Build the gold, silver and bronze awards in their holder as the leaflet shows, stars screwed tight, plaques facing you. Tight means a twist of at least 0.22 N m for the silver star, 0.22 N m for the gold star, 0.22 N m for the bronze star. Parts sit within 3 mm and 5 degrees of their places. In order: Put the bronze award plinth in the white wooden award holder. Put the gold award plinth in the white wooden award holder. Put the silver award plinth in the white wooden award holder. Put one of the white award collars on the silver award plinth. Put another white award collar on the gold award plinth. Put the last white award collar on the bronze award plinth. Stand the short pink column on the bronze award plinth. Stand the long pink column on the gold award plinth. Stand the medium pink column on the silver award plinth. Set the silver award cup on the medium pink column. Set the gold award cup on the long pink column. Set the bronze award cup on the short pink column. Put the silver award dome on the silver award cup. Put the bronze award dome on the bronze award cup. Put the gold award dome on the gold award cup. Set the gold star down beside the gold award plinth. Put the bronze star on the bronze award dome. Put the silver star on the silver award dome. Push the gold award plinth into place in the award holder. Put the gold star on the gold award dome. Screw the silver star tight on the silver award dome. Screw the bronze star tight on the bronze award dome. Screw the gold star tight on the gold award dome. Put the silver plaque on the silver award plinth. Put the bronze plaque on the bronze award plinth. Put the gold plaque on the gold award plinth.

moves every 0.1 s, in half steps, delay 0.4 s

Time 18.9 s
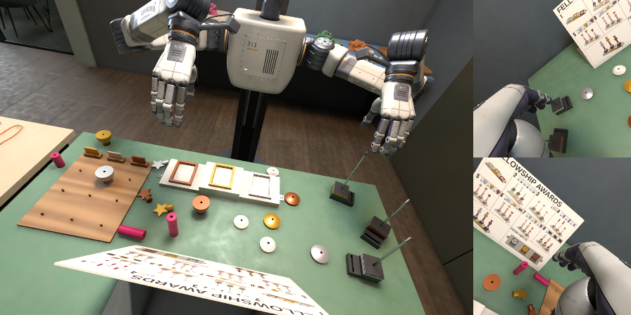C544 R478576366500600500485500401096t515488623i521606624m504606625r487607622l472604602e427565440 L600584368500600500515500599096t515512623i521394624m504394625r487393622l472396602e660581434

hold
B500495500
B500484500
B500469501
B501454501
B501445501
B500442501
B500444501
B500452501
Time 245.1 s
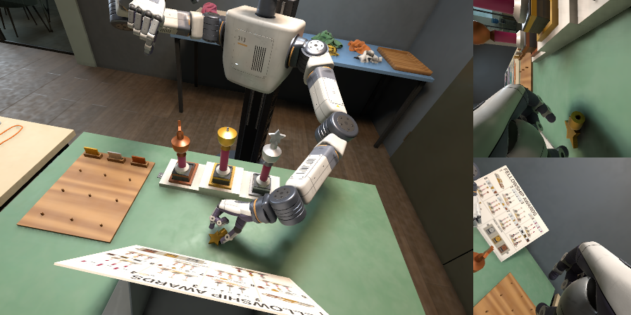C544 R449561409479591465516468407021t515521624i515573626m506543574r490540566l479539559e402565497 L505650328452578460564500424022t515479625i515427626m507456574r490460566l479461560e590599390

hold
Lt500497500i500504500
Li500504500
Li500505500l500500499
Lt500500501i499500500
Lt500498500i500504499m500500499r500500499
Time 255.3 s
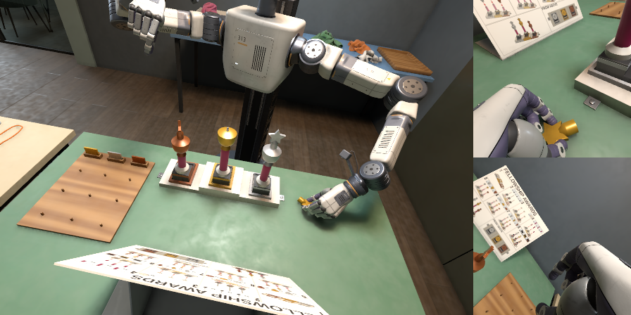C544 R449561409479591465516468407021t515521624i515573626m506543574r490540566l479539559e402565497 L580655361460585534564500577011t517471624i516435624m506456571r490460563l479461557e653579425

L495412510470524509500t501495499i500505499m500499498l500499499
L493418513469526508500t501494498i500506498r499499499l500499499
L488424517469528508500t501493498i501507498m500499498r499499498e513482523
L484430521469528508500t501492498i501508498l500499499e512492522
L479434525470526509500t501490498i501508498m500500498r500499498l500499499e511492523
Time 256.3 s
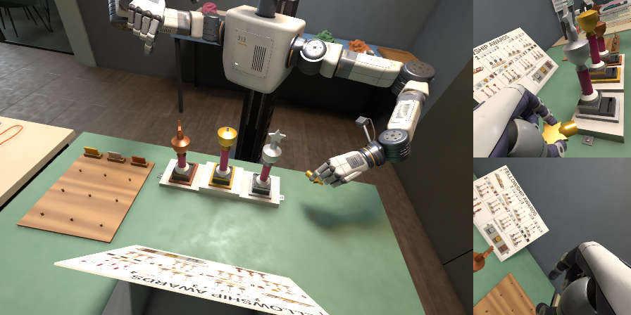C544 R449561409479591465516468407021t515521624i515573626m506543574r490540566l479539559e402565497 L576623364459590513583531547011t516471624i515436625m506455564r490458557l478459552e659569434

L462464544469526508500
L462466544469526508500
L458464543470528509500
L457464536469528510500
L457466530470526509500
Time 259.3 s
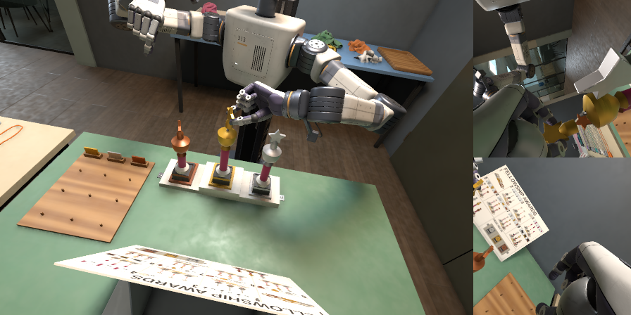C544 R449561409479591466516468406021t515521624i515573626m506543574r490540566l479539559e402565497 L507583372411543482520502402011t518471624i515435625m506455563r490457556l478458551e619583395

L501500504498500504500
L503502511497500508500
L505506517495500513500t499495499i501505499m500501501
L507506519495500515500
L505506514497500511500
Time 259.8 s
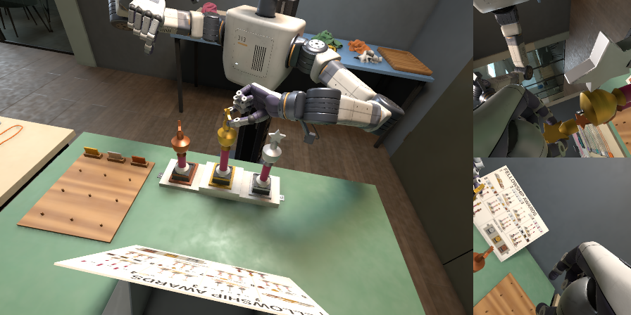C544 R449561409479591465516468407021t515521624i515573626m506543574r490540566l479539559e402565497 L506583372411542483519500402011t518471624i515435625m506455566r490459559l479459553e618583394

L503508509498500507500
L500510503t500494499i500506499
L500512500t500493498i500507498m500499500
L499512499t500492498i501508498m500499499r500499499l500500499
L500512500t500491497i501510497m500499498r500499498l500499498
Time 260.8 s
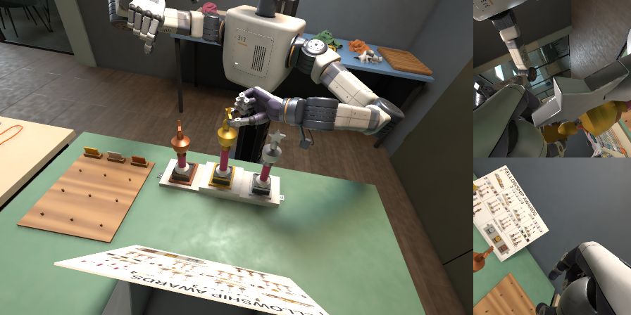C544 R449561409479591465516468407021t515521624i515573626m506543574r490540566l479539559e402565497 L507586376407532481519499402010t515471624i515435625m506456565r490458558l478459553e623588398

L503500497
L503494497
L504490496
L503488497
L503488500
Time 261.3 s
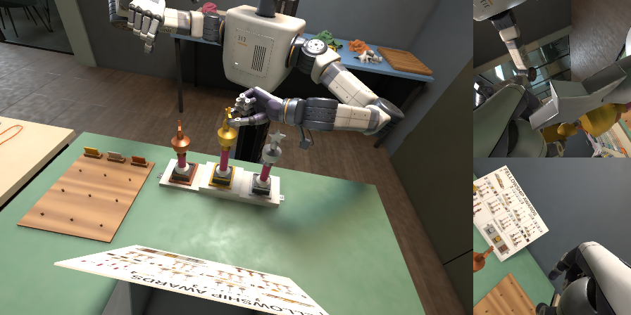C544 R449561409479591465516468407021t515521624i515573626m506543574r490540566l479539559e402565497 L507586376407532481519499402010t514470624i515435625m506455563r490457556l478458551e623588398

hold
Lt499489497
hold
hold
L500500500499500496500
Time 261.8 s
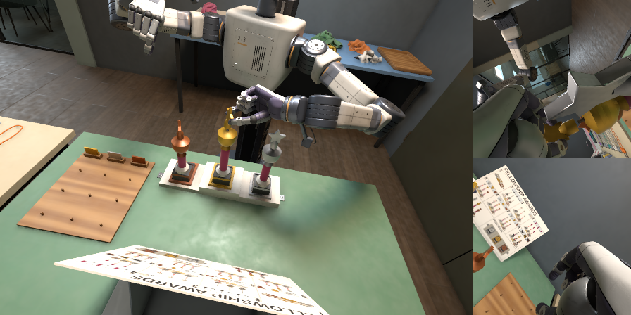C544 R449561409479591465516468407021t515521624i515573626m506543574r490540566l479539559e402565497 L508584375407533481520499402010t518471625i515436625m506455563r490457556l478458551e623587397

L499502501497500491500
L497502503496500487500
L497502503497500489500e495482494
L499506501497500491500
L500510500
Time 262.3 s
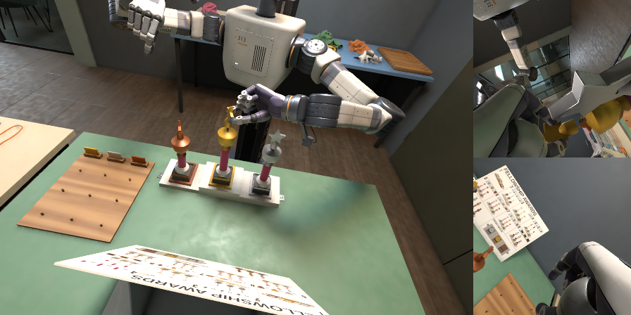C544 R449561409479591465516468407021t515521624i515573626m506543574r490540566l479539559e402565497 L508584375408533481519498402010t517471625i515436625m506455563r490457556l478458551e623587397

L500514500
L500514500
hold
hold
hold
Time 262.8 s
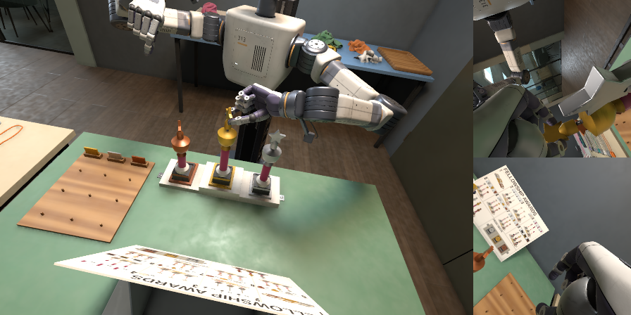C544 R449561409479591465516468407021t515521624i515573626m506543574r490540566l479539559e402565497 L507585376410540480519495402010t517471625i515436625m506455563r490457556l478458551e622584396

Lt499492498i501509498
Lt500497499i501503499
Lt500501500i500499500
Lt500503500i500497500
Lt500505500i500495500
Lt499508500i500492500m500501505r500502503l501502502
Lt499505500i500495500m500502507r500501503l501502503
Lt499502500m500502508r500502507l501502505
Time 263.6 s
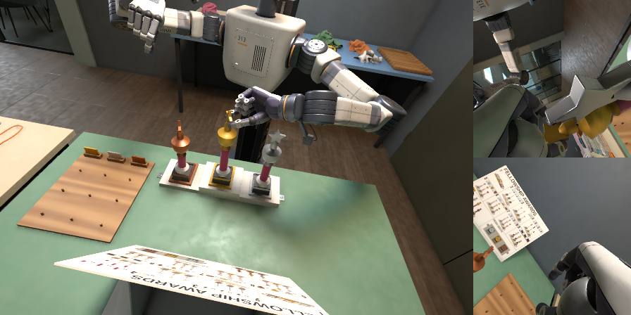C544 R449561409479591465516468407021t515521624i515573626m506543574r490540566l479539559e402565497 L507587376410540480519495402013t517472625i515434625m506455563r490457556l478458551e622585397

L503498500t499500500m500500506
L517492503m500499504r500500504
L530482505503498500500m500499503r500500502l500500502
L534482507510488502500r500500502
L529486508517476503500l500500502
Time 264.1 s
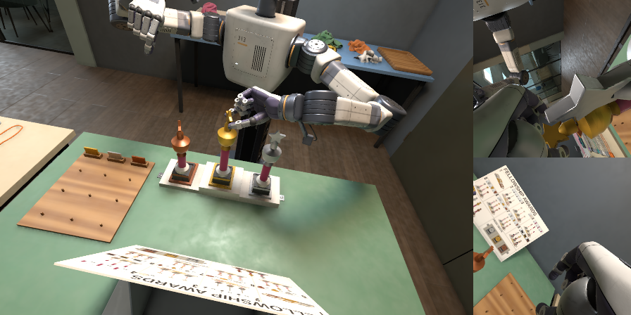C544 R449561409479591465516468407021t515521624i515573626m506543574r490540566l479539559e402565497 L507587376410540480519495402022t516479625i515427625m506458571r490459562l479461555e622585397

L523492503521468505500
L516496502523466503500l500500501
L511498500523464503500
L511498500523464503500
L511498500524464505500
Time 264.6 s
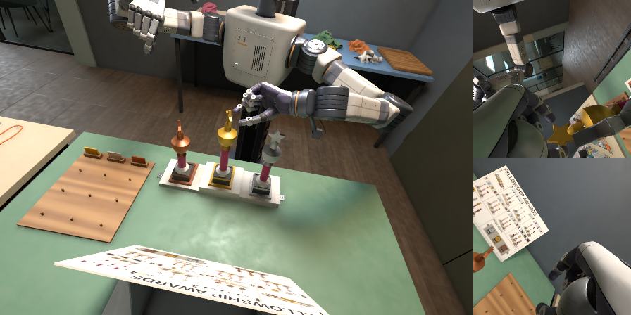C544 R449561409479591465516468407021t515521624i515573626m506543574r490540566l479539559e402565497 L514584377412540474529502404022t515479625i515427625m506457574r490459565l478461558e629584400

L511498500524464505500e536478529
L511498500523466503500
L510498499521466505500
L510498499523464503500
L510500499523464503500t500494500i500505500
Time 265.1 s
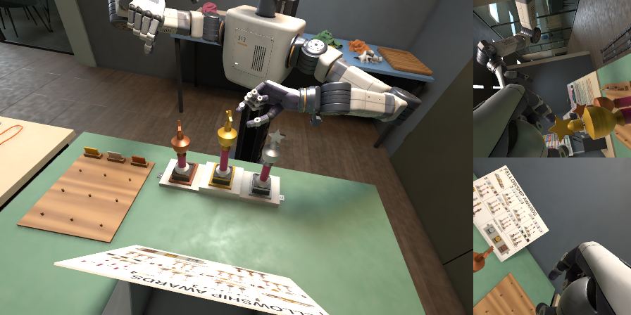C544 R449561409479591465516468407021t515521624i515573626m506543574r490540566l479539559e402565497 L517583376422545457556521420022t515479625i515427625m506457574r490459565l478461559e638582408

L511496497523464503500
L510498499524464505500t500494500i500505500
L510496499524466505500t500498500i500502500
L508498500524466505500t500494499i501506499m500500499
L510498499523466503500t500498499i500502499m499500500
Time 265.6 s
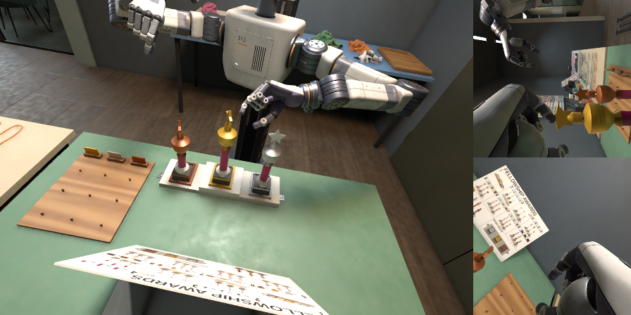C544 R449561409479591465516468407021t515521624i515573626m506543574r490540566l479539559e402565497 L520583375435552445575535445018t515476625i515430625m506457574r490459565l478461559e645577413

L510498499523464503500t500494499i500506499m500500499r500500499
L510496496523464503500t499500500i499500500m500500501r500500501
L510494496524462505500t500496499i500504499m500500499r500500499l501500499
L511494495524462505500t500503501i500498501m500500501r500500501l501500501
L510496496524464505500t500503501
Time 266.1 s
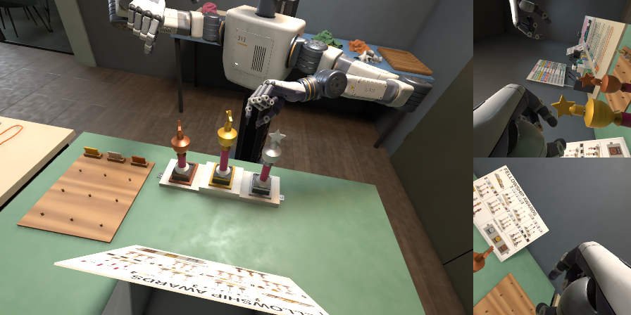C544 R449561409479591465516468407021t515521624i515573626m506543574r490540566l479539559e402565497 L523583375450561439586546476009t516470624i516436625m506457574r490459565l478461559e647574416

L510498496523464503500l500500501
L509498497523464503500
L509496495523464503500
L509498495523464503500
L510498496523464503500
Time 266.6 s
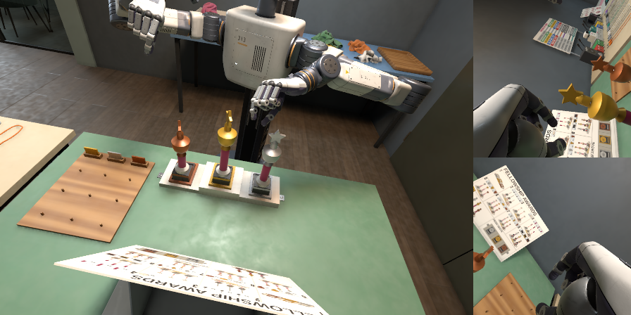C544 R449561409479591465516468407021t515521624i515573626m506543574r490540566l479539559e402565497 L526583374466572439586550512009t515470625i516435625m506457574r490459566l479461560e645574414

L510498496523464503500
L510496496523464503500e465486472
L510496493523464503500e465484472
L510496493524464502500e465484472
L510498493524464502500e463488472
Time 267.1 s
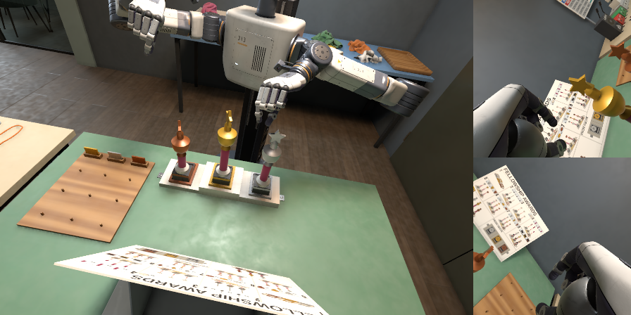C544 R449561409479591465516468407021t515521624i515573626m506543574r490540566l479539559e402565497 L529583373481582446575547546010t515471625i516435626m506457574r490459566l479461560e639574408

L511498495523464503500e467486476
L511498495523466503500
L511498495523466503500
L510498493524464502500
L510498493524464502500
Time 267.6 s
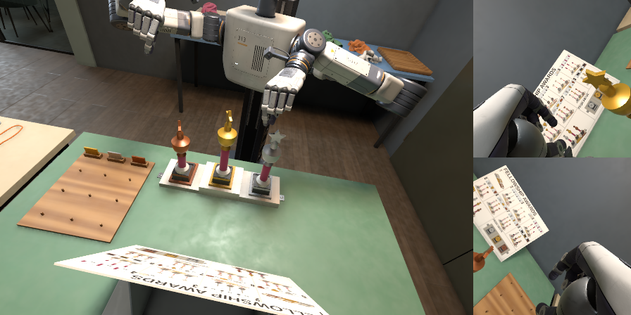C544 R449561409479591465516468407021t515521624i515573626m506543574r490540566l479539559e402565497 L532582372493591459556538574010t515471625i516435626m506457574r490459566l479461560e630571401

L512498492523464503500
L513498493523464503500
L513498493523464503500e478478491
L511498495524466502500e482466495
L513500493523466503500e489456503
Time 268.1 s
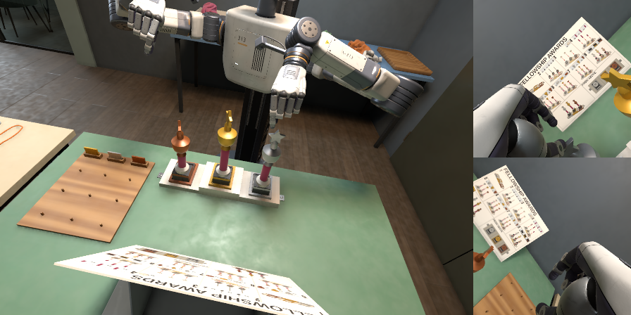C544 R449561409479591465516468407021t515521624i515573626m506543574r490540566l479539559e402565497 L535582371499597477530522593010t515471625i516435626m506457574r490459566l479461560e622568396

L510506493518472502500e494468503
L507512496513480502500e500480503
L504512499
L501506499
hold
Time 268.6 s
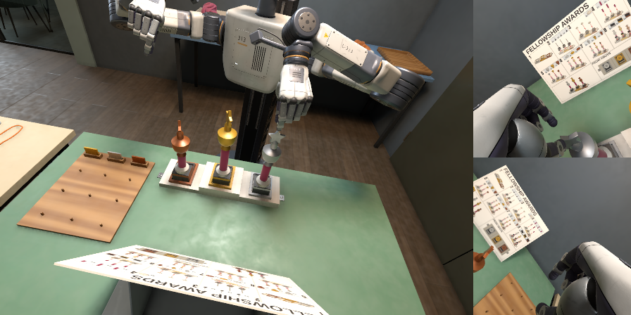C544 R449561409479591465516468407021t515521624i515573626m506543574r490540566l479539559e402565497 L538582370500600496501504600010t515471625i516435626m506457574r490459566l479461560e618562395

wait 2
L500512500
L501524501
L501532501
L500532500500498500500t500498500i500501500
L500528500t500493498i500506498m500500499r500500499l500500499
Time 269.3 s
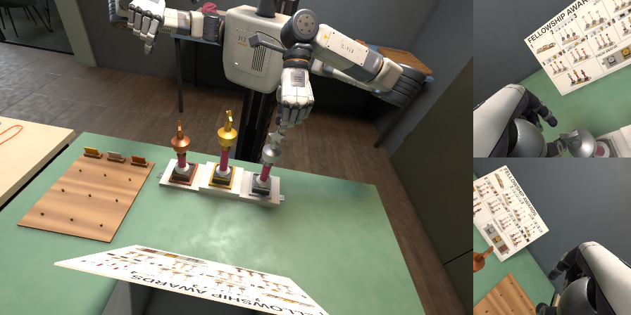C544 R449561409479591465516468407021t515521624i515573626m506543574r490540566l479539559e402565497 L539584370500600500495500600010t515471625i516435626m506457574r490459566l479461560e618559395

L500522500500506500500t500494500i500505500m500499500r500501500l500499500
L500512500500538500500i500504500l500499500
L500504500500574500500t500498501i500502501m500500501l500500501
L503500500500596500500t500496500i501505500
L503498500500604500500t500498500
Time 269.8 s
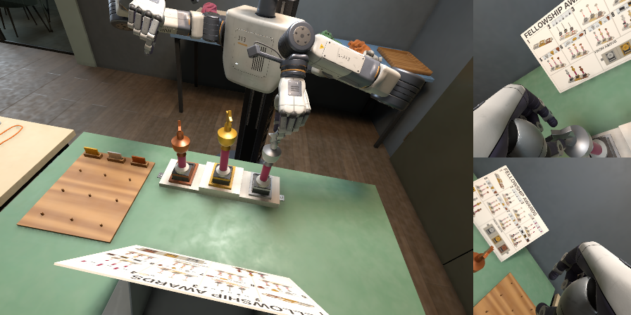C544 R449561409479591465516468407021t515521624i515573626m506543574r490540566l479539559e402565497 L539590370500600500494500600007t515468624i516437625m506457574r490459566l479461560e619562395

L501498499501606501500t500500499i501506500e554516537
L499500499500606503500t499495498i500505498l500500499
L500500500500604503500t499498500i500502499l500500499
L501496499500594503500t499500500i500498499l500500501
L501482499500552503500t499503500i500496500l500500501
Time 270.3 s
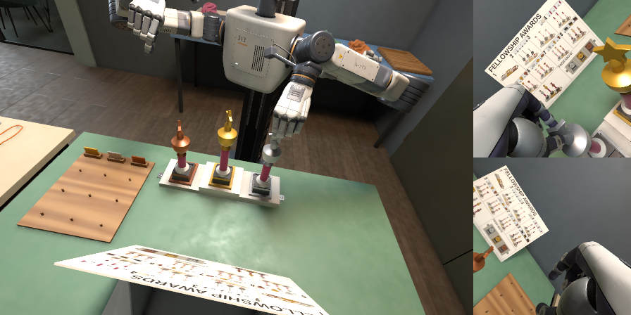C544 R449561409479591465516468407021t515521624i515573626m506543574r490540566l479539559e402565497 L539592370501600500549499587000t516464625i516442626m506456575r490460566l479461560e630567401

L499470499499496501500t498505500i500495500
L499474501500440500500t498507499i500494499
L500486503500404500500t498506499i499496499l500500499e496478498
L499496501500382500500t499502500i499499500e478474485
L499498499500376500500
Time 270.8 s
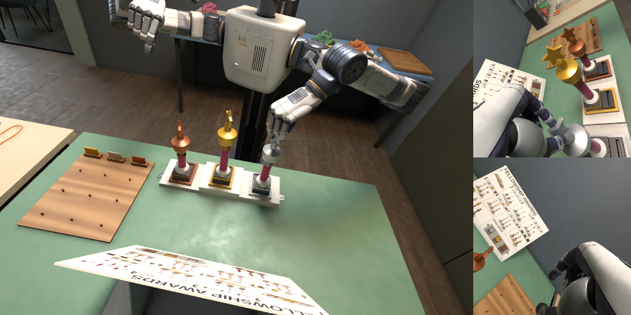C544 R449561409479591465516468407021t515521624i515573626m506543574r490540566l479539559e402565497 L539591370500600500595500530003t517466625i516439626m506456575r490460566l478461560e634570404

L499500499500374500500l501500500
L499500499499374499500t500499500e412460454
L497500500500374497500e403432462
L497500500500374497500e399402477
L499500501500372497500e401386494
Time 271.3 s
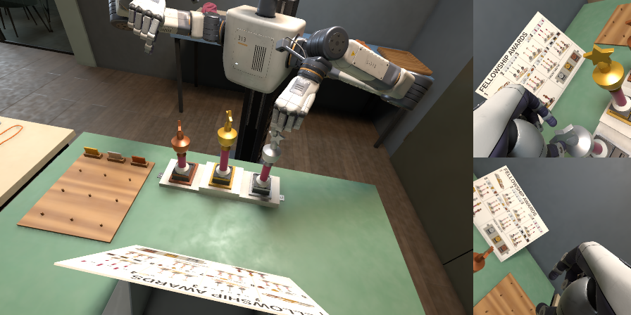C544 R449560409479591465516468407021t515521624i515573626m506543574r490540566l479539559e402565497 L539587370500600501550499587012t515472625i515435626m506457575r490460566l478461560e630565401

L500498500500372497500e403378511
L503498500500372497500e403384523
L503498500500374497500e406400528
L501498499500374497500e406414534
L501500499501378499500e413428536
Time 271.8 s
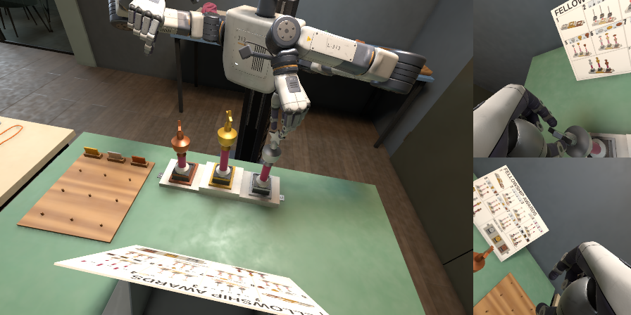C544 R449561409479591465516468407021t515521624i515573626m506543574r490540566l479539559e402565497 L539588370499600501451499587011t515471625i515435626m506457575r490460566l479461560e609548394

L500512497500402500500e436460522
L500528500500440500500t500494500i501506500e466492505
L500528500500508500500e497502500
L500516500500570500500t500494500i500502500e524492508
L500502500500610500500t500494498i501508498m500500499e546486514
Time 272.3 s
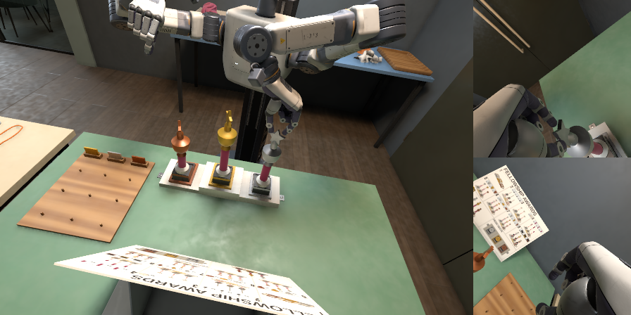C544 R449561409479591465516468407021t515521624i515573626m506543574r490540566l479539559e402565497 L539588370500600500400500500011t515471625i515435626m506457575r490460566l479461560e587525401

L500500503500620500500t501480492i504522491m500500497r500499498l500500498
L501500501500622500500t503468485i507534483r500500497e580494515
L500500500500620500500t504465482i508535480m500500497l501500497
L500498500500620500500m500500497r500500497e607532506
L500498500500618500500t505470485i506528485m500500497r500500497l501500497
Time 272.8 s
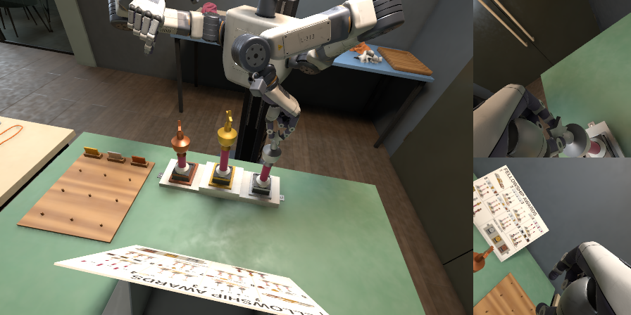C544 R449561409479591465516468407021t515521624i515573626m506543574r490540566l479539559e402565497 L539592370500600500401500514004t516466625i515438626m506457575r490460566l479461560e587522403

L501498501499620501500t506467482i506531482m500500497r500500497
L501498501499618501500t507467482i507531482m500500497r500500497l500500498
L501498501501618501500m500500497r499500497l500500498
L501498499501620501500m500500497l500500498e598578525
L501498499501616501500
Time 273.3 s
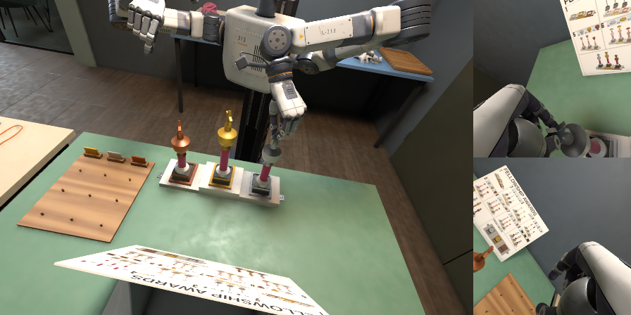C544 R449561409479591465516468407021t515521624i515573626m506543574r490540566l479539559e402565497 L539592370501600500459500591000t514462623i516445624m507456570r491460562l480461556e609527405

L501496499500608503500t507469484i506530483m500500498r500499499
L501498499500604503500t504484494i503515494m500500499
L500498497500602503500t500501500i500499500m500500501r500500501e513556490
L500492497501586501500t500502500i499498500l500500501e499548482
L500478497501538501500t500504500i499496500e496526487
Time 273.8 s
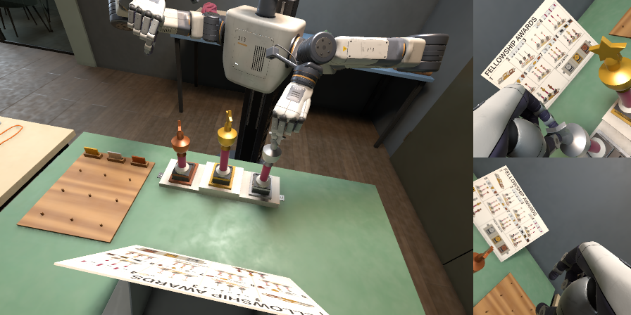C544 R449561409479591465516468407021t515521624i515573626m506543574r490540566l479539559e402565497 L539592370501600500553499585000t513461623i516445624m507456565r490461558l479461553e633544410

L500468500501484501500t500507500i499494500m500500502r500500502l500500502
L500476503501436501500t501507500i499493500
L500490503503410500500t501505501i499496501m500500502r500500502l500500502
L500500500503396500500t501502501m500500502r500499504e480462497
L499500499500390500500l500500502
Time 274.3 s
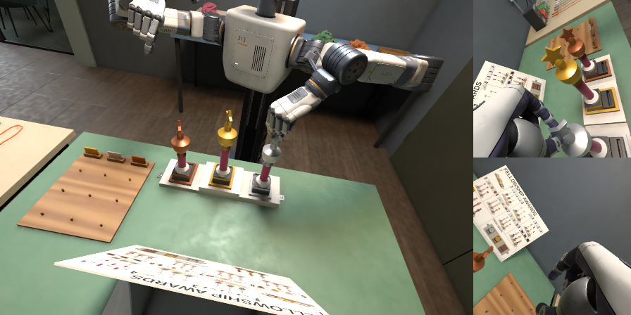C544 R449561408479591465516468407021t515521624i515573626m506543574r490540566l479539559e402565497 L539591370500600499595500530001t514465623i516441625m507456566r490461559l479461553e636555408

L499500499499382499500m499500502r500499503
L497500500499378499500m499500502r500500502l501500502e416428472
L497502500500374500500m500500502r500500502
L499502499501374499500m500500502l500500502e383420478
L500502500501374499500m500500502l500500502
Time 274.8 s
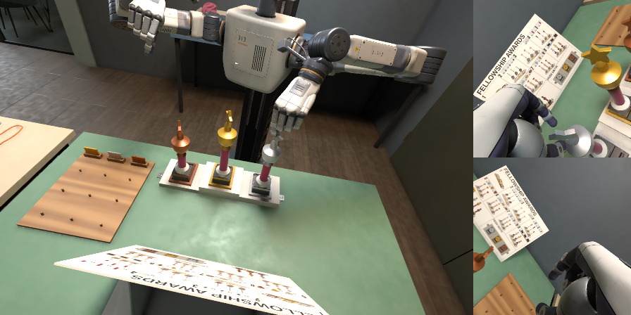C544 R449561409479591465516468407021t515521624i515573626m506543574r490540566l479539559e402565497 L539588370500600501554500584011t515472624i515435626m507456569r490460563l478461556e634548408

L500500500500372497500m500500502e382448485
L501502501502372496500m500500502e384454494
L500500500503374497500m500500502e394458501
L500498500501374499500e405468504
L499500501501374499500e418476506
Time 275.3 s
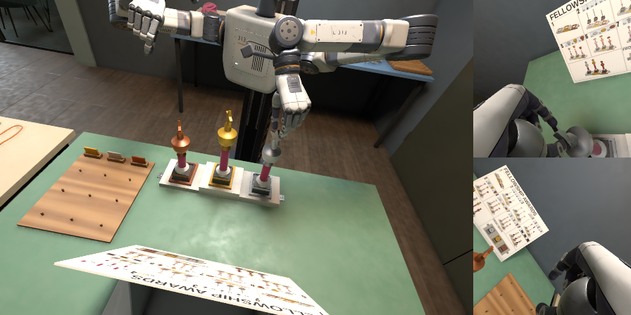C544 R449561409479591465516468407021t515521624i515573626m506543574r490540566l479539559e402565497 L539587370499600500456499590011t515472624i515435626m506457571r490460566l479461559e611532403

L500500500501402499500
L499500499500448500500
hold
L501500501
hold
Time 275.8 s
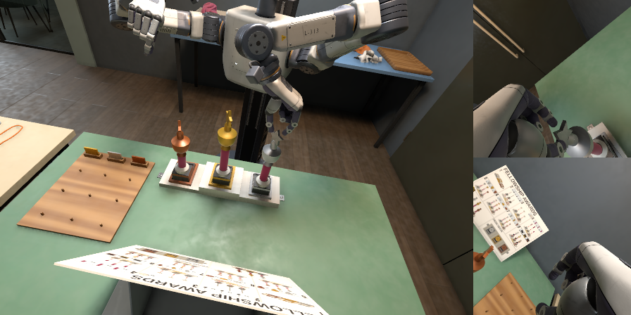C544 R449561409479591465516468407021t515521624i515573626m506543574r490540566l479539559e402565497 L539588370500600500400500506011t515472624i515435626m506457574r490460566l479461560e587523402

L500502500500498500500
L500518500500484500500e492504497
L500530500t500495500i500506500e489504497
L500526500500528500500e501496504
L500512500500580500500t500495500i501507500e527488511
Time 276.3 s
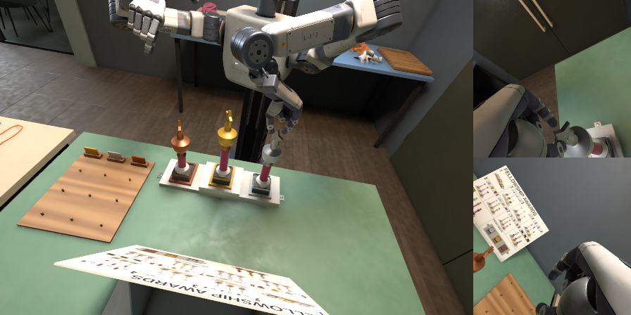C544 R449561409479591465516468407021t515521624i515573626m506543574r490540566l479539559e402565497 L539588370500600500401500483011t515472624i515435626m506457574r490460566l479461560e584523402

L500500500500610500500t500495500i501507500e549486514
L501498501500618500500t500495500i500502499
L500500500500620500500t500491497i502512496r500500499l500500499e579496516
L500500500500620500500t502477490i505526488m500500497r500500497l500500498
L499500501500620500500t504465482i508537479l501500497e609538505
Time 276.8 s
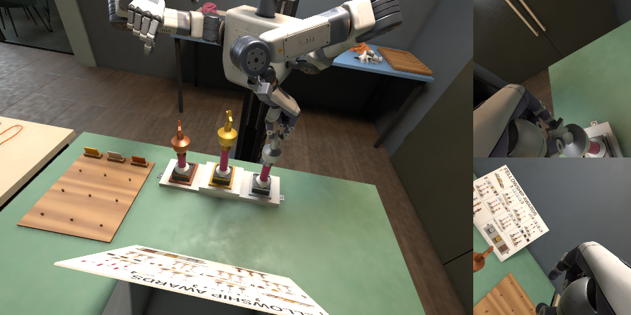C544 R449561408479591466516469406021t515521624i515573626m506543574r490540566l479539559e402565497 L539592370500600500400500499004t515467624i515440626m506457574r490460566l479461560e585523403

L499498501500622500500t503465481i508536478m500500497r500500497
L500498500500620500500i508535479m500500497r500500497l501499497e626582502
L501496501499620501500m500500497
L503496500499620501500t506467482m500500497r500500497l500500498
L503496500501620501500m500500497r500500497l500500498
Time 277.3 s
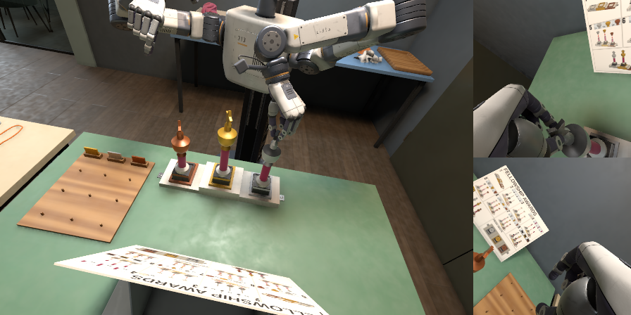C544 R449561409479591465516468407021t515521624i515573626m506543574r490540566l479539559e402565497 L539592370500600500445500583000t516463624i516445625m506457572r490460564l479461558e604524405

L501496499501612501500
L501496499500606503500t508471486i506529484m500500498r500500498l500500498e546552517
L499496499500604503500t503487496i502513495m500500499r499500500l501500500
L499496499501602501500t500501500i500499500m500500501r500500501l500500501e507544490
L499490499501576501500t500503500i500497500
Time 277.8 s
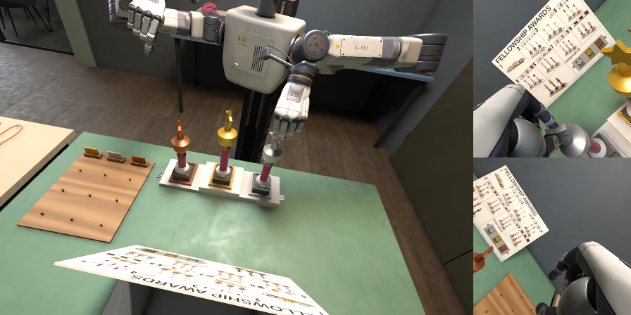C544 R449561409479591465516468407021t515521624i515573626m506543574r490540566l479539559e402565497 L539592370501600500541499591000t512462623i516446625m506456567r491460560l479460554e631544408

L500476497501526501500t500504499i500496499
L500468500501472501500t501507500i499492500m500500502r500500502l500500502
L500478503503430500500t502506500m500500505r500500504l500501504
L500492503503408500500t503504501m500500505
L500500500500394500500t502501501m500501503r499499503l500500503
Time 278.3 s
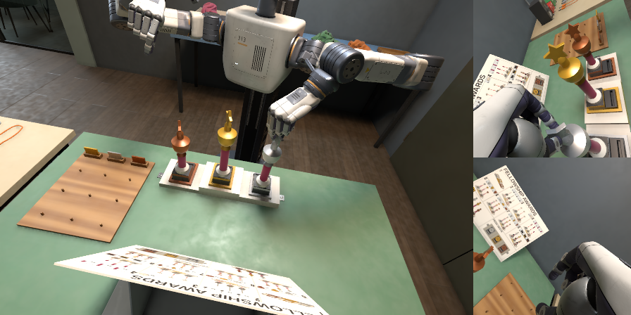C544 R449561409479591465516468407021t515521624i515573626m506543574r490540566l479539559e402565497 L539592370500600499594500533000t512465624i516443625m507456567r491460559l479460554e637555408

L499502499500388500500m500500502r500500502
L497502500500382500500m500500502r500500502l500500502
L497500500500378500500r500500502e413432469
L500500500499374499500e395420473
L500500500500372497500e383422478
